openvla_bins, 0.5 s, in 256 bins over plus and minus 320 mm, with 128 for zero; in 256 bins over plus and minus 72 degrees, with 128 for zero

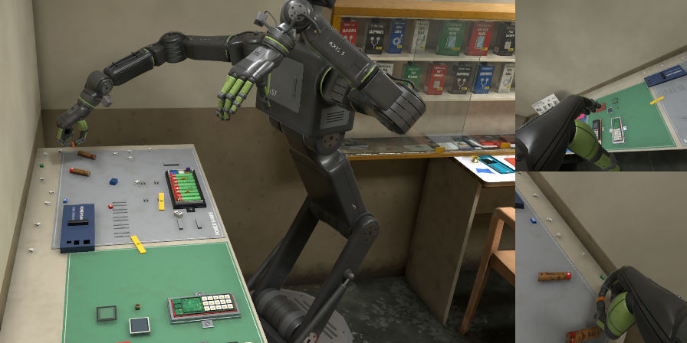R -591 -79 1914, -8 90 43, -82 18 -54, 0, tips 17 36 106, 20 55 108, 7 44 63, -10 41 57, -22 41 52. L -29 -135 1288, -7 90 43, 82 -19 53, 96, tips 15 12 123, 21 -106 124, 4 -106 125, -13 -107 122, -28 -104 102. Base. Camera 840, 7 -90 -43

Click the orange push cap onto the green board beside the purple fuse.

165 133 124 133 66 98 1 128 128 128 128 128 128 128 128 128 128 129 128 128 128 128 128 128 128 128 128 128 255 128 128 128 128 128 128 128 128 128 128 128 128 128 128 128 128 128 128
